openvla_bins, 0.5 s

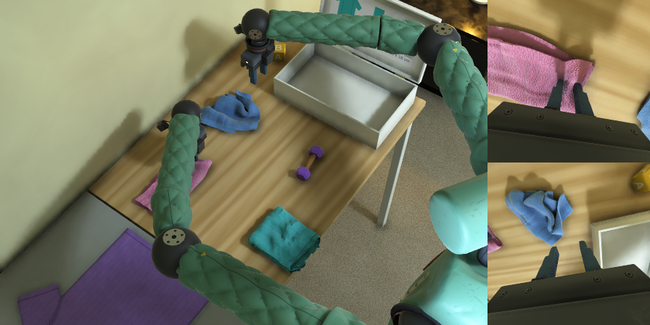R 45 -268 2039, 4 58 81, 60 -66 44, 41. L -160 -4 2037, 0 62 79, 54 -66 52, 22. Base. Camera 1670, -4 -58 -81

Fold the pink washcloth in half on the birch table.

128 128 128 128 128 128 94 136 118 134 135 133 124 70 128 128 128
